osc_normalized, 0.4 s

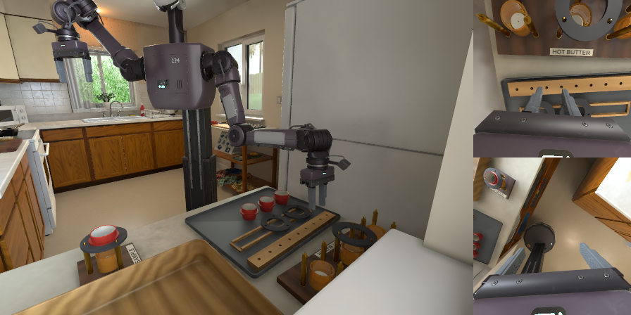R 374 -238 514, 0 0 -100, 0 -100 0, 110. L 326 620 108, 6 7 -100, 75 -67 0, 38. Base. Camera 1059 557 452, -93 -27 -26, -27 96 -1

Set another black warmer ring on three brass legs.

[0.000, -0.003, -0.001, 0.000, 0.000, 0.000, -1.00, -0.545, -0.176, -0.154, -0.046, 0.033, 0.259, 0.31, 0.000, 0.000, 0.000]
